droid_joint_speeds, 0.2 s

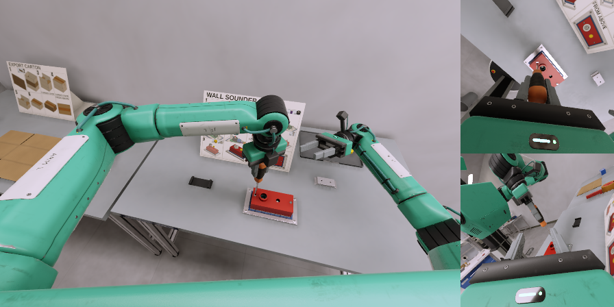R joints 31 45 -27 78 -38 100 -65, 533 -286 223, -35 94 2, 86 33 -39, 55. L joints 82 5 -86 99 -98 95 116, 467 -110 219, 0 0 -100, 38 -93 1, 29. Torso joints 746. Base. Head -2 49. Camera 134 -6 684, 66 -3 -75, -4 -100 0

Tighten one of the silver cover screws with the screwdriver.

[0.00, 0.00, 0.00, 0.00, 0.00, 0.00, 0.00, 0.50, 0.09, 0.00, -0.08, -0.01, 0.08, -0.09, -2.14, 1.00, -0.001, 0.000, 0.000, 0.00, 0.00, 0.00]
